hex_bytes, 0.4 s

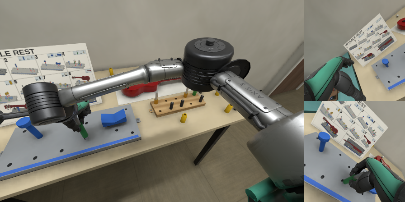R -238 362 253, 0 100 -1, -34 1 94, 11, tips 15 32 124, 24 56 126, 6 60 125, -10 43 56, -22 41 51. L -526 147 139, 1 100 0, 34 0 -94, 96, tips 15 12 123, 21 -106 124, 4 -106 125, -13 -107 122, -28 -104 102. Base. Head -20 36. Camera 472, 3 68 73, 100 -5 0

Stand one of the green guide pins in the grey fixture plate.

8438178197987F6800FFF7EF8027FA800800800800800800800800800800800800800800800800800800000800800800800800800800800800800800800800800800800800800800800
